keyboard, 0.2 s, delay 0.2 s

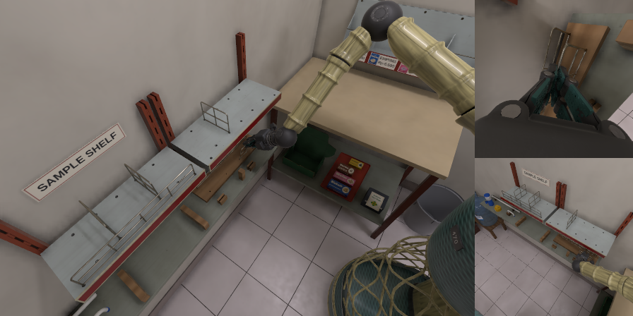R 0 866 772, -63 62 47, 49 79 -38, 2. Base. Camera 951, -5 79 62, 100 6 0

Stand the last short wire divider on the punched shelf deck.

> d6 r25 s5 q2 x2
